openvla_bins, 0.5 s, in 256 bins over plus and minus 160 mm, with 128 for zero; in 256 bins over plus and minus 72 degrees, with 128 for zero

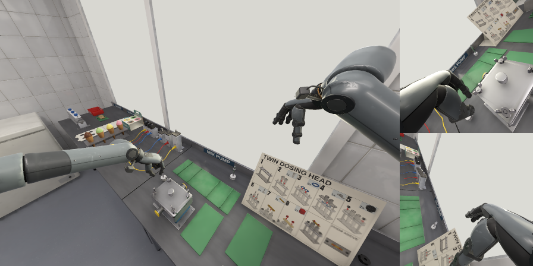R 292 -12 449, 0 84 55, 4 -55 83, 96, tips 17 -13 122, 29 106 123, 6 107 125, -18 107 121. L -218 201 673, -1 84 54, -83 30 -47, 6, tips 17 -30 124, 25 -62 125, 6 -44 75, -13 -40 67. Base. Camera 719, 0 -84 -55

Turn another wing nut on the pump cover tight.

128 128 128 128 128 128 255 128 128 128 128 128 128 128 128 128 128 128 128 165 140 140 128 136 134 17 128 128 128 128 128 128 128 128 128 128 128 128 128 128 128
